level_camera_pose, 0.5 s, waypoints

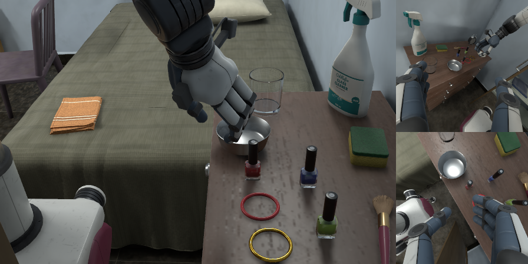R 12 335 549, 20 91 37, 86 2 -51, 42, tips 0 -30 145, 23 29 147, 0 29 147, -23 29 147. L -119 205 919, 57 39 -72, -69 -25 -68, 126, tips 0 76 145, 23 -74 147, 0 -74 147, -23 -74 147. Camera 503, -3 55 84, 100 6 0
R503584387520591537586502449042t500500500i500500500m500500500r500500500 L470551480557539428431475432126t500500500i500500500m500500500r500500500

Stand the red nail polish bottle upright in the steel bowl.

R511591398542589516543496410042
